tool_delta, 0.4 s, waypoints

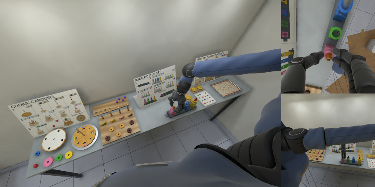R 277 763 487, -1 100 0, 57 0 -82, 25, tips 0 -24 176, 15 22 178, -15 24 178. Base. Head -15 50. Camera 885, 0 77 64, 100 0 0

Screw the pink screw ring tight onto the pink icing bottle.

R501501501500500563486t500508498i500494498m500492498 B500500500 E501500
